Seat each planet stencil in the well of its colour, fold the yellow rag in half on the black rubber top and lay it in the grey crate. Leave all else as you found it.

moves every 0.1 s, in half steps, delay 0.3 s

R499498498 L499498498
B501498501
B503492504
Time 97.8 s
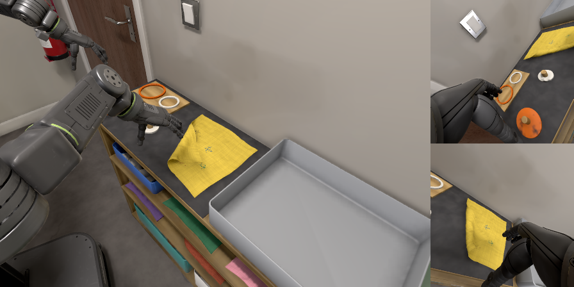C543 R465610373500600501589500545081t513490603i518589604m503590605r489590602l476588586e439558286 L398599450500600499411500455081t513510603i518411604m503410605r489410602l476412586e302547454

B507483507
B511473511
R504502492 B514465515
B517458518
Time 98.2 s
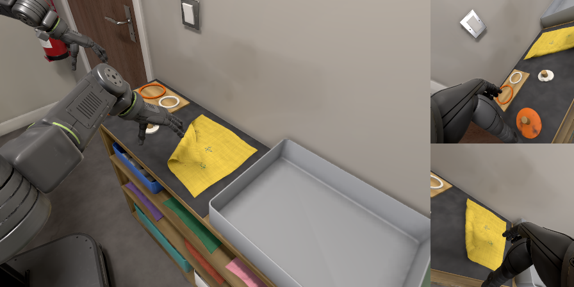C543 R467610373500600500589500546081t513490603i518589604m503590605r489590602l476588586e442558285 L398599449500600499411500454081t513510603i518411604m503410605r489410602l476412586e304546452

B520452521
B522446523
B524441525
B525438527
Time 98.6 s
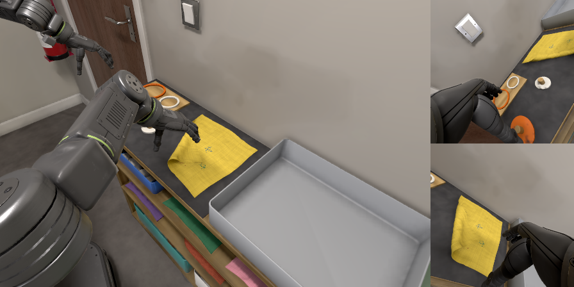C543 R479610367500600500586500550081t513490603i518589604m503590605r489590602l476588586e458558279 L407599439500600499414500450081t513510603i518411604m503410605r489410602l476412586e312546438

B527436528
B527434528
B528434528
B527436528
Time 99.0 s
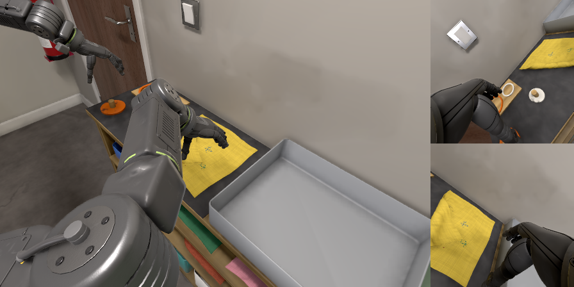C543 R498610361500600501582500557081t513490603i518589604m503590605r489590602l476588586e484558271 L420599427500600499418500443081t513510603i518411604m503410605r489410602l476412586e326546419

B526438527
B524441526
B522446524
B520452521
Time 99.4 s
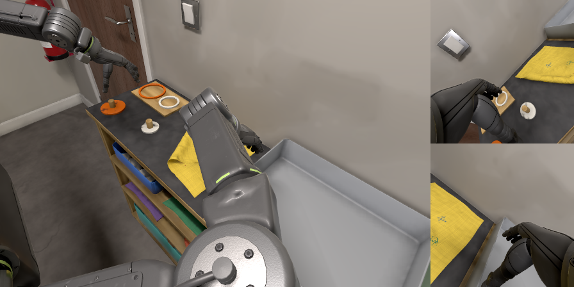C543 R519610356500600500577500564081t513490603i518589604m503590605r489590602l476588586e511558265 L436599416500600499423500436081t513510603i518411604m503410605r489410602l476412586e342546399

B517458518
L496500501 B514465515
B511473511
B507482508
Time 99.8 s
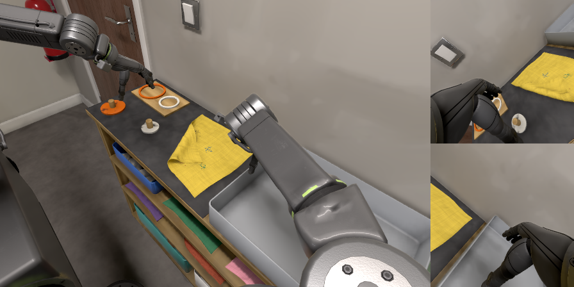C543 R534610353500600501573500568081t513490603i518589604m503590605r489590602l476588586e533558262 L448599407500600499427500432081t513510603i518411604m503410605r489410602l476412586e355546385

B503491504
hold
hold
hold
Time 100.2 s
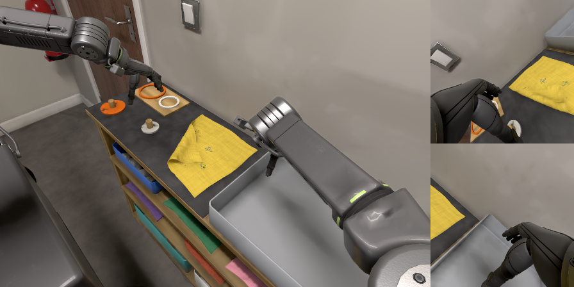C543 R541610352499600501571500570081t513490603i518589604m503590605r489590602l476588586e542558261 L453599404500600499429500430081t513510603i518411604m503410605r489410602l476412586e360547380

hold
hold
hold
hold
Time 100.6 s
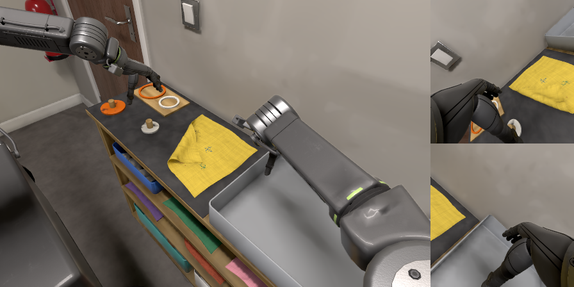C543 R540610352500600500571500570081t513490603i518589604m503590605r489590602l476588586e541558262 L452599405500600499429500430081t513510603i518411604m503410605r489410602l476412586e360546380

L497500499m500501500r500501500
L496512508t500494501i500506501m500506500r500506500l500504502
L492528517t500489501i500511501m500512500r500512500l500509504
L486552536t500489501i500513501m500512500r500512500
L480572552t500488500i500511500m500512500r500512500
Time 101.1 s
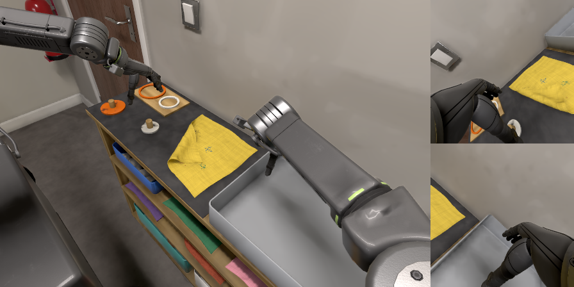C543 R540610352500600500571500570081t513490603i518589604m503590605r489590602l476588586e541558262 L452599405500600499429500430081t513510603i518411604m503411605r489411602l476412586e360547380

L475588566t500496500i500501500m500501500r500505500l500505502
L472594570t500484500i500507500m500504500r500505500l501507502
L471594568t500497500i500503500m500504500
L473590564503500501500t500492500i500504500m500503500
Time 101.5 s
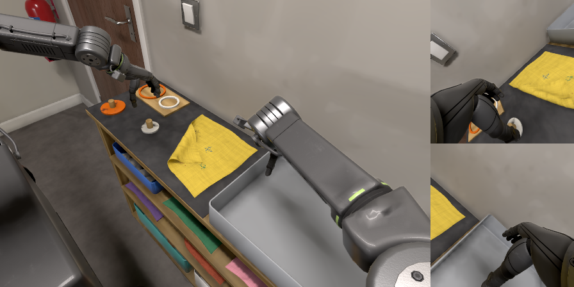C543 R540610352500600500571500570081t513490603i518589604m503590605r489590602l476588586e541558261 L450609412500600499429499430058t513496605i518426606m503425605r490425602l476421590e359553383

L477574552t501481496i500510499m500508499
L484554537t500502500i500500499m500501500
L492530520t500507500i500498500
hold
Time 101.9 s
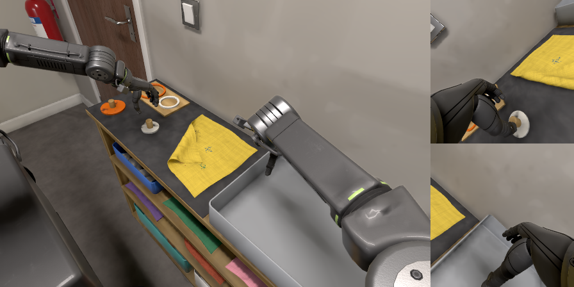C543 R540610352500600500571500570081t513490603i518589604m503590605r489590602l476588586e541558261 L445625424500600499429499430047t513488605i518430606m503428605r490428602l477427592e359561387

hold
hold
hold
hold
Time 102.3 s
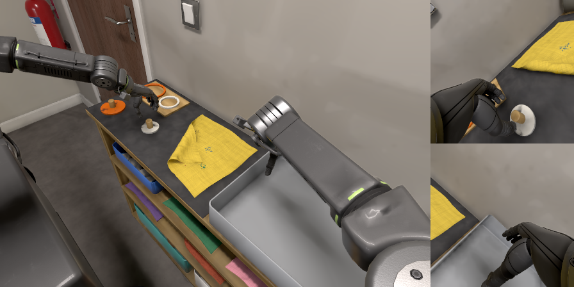C543 R540610352500600500571500570081t513490603i518589604m503590605r489590602l476588586e541558261 L444631428500600500429500430048t513490604i518429605m503429605r490428602l477427592e359562388

hold
L498496497
hold
L499496496
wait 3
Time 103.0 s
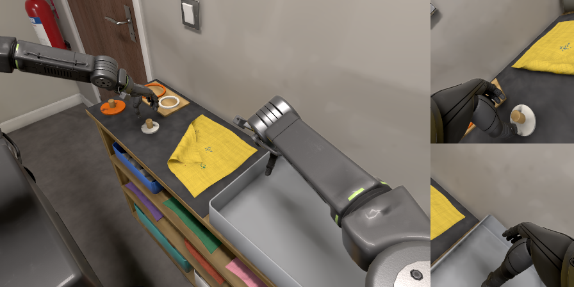C543 R540610352500600500571500570081t513490603i518589604m503590605r489590602l476588586e541558262 L444631427500600500429500430050t513491604i518429606m503429605r490428602l477427592e359562388

L499514496t500497500i500502500m500503500r500503500l500503500
L501530494t500495500i500505500m500505500r500505500l500506500
L501546494t500495500m500505500r500505500
L501548494t500496500i500505500m500504500r500505500
L499540496t500493499r500503500
